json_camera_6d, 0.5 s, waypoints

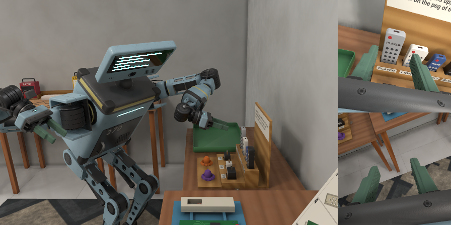R -366 77 933, 80 60 -5, -27 29 -92, 50. L 259 61 1322, 96 30 0, -9 29 -95, 52. Base. Camera 643, -5 -96 -29
{"right": {"position": [-0.366, 0.077, 0.933], "rotation": [0.537, -0.749, -0.389, -0.269, 0.285, -0.920], "gripper": 0.050}, "left": {"position": [0.259, 0.061, 1.322], "rotation": [0.283, -0.911, -0.301, -0.088, 0.287, -0.954], "gripper": 0.052}, "base": [0.000, 0.000, 0.000]}

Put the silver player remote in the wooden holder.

{"done": true}
